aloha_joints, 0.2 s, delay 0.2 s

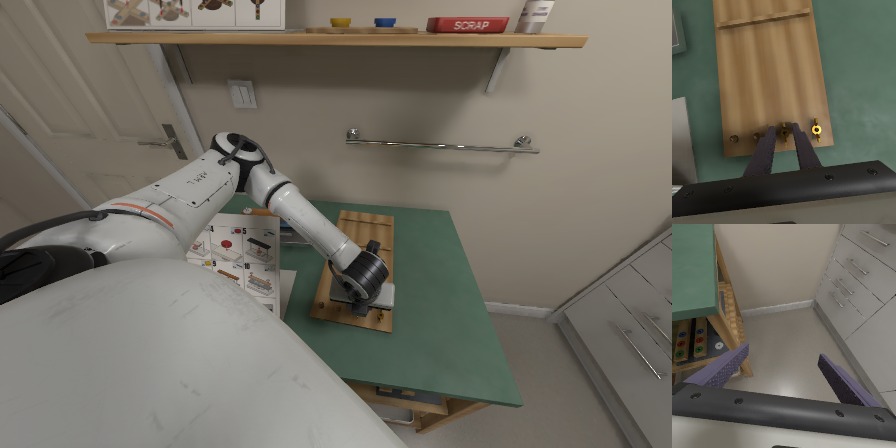R joints -30 18 20 121 -140 52 -21, 395 -357 789, 70 12 -71, 17 -99 0, 128. L joints 84 43 -117 122 -127 76 122, 391 209 819, 24 16 -96, 53 -85 -1, 31. Torso joints 402. Base. Head 42 42. Camera 132 56 1378, 55 50 -67, 67 -74 0
[1.458, 0.748, -2.035, 2.137, -2.223, 1.322, 2.126, 0.24, -0.529, 0.313, 0.347, 2.108, -2.445, 0.915, -0.372, 1.00, 0.402, 0.000, 0.000, 0.000, 0.734, 0.733]

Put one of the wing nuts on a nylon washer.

[1.425, 0.738, -2.044, 2.113, -2.258, 1.304, 2.135, 0.24, -0.529, 0.313, 0.347, 2.108, -2.445, 0.914, -0.373, 1.00, 0.402, 0.000, 0.000, 0.000, 0.732, 0.733]
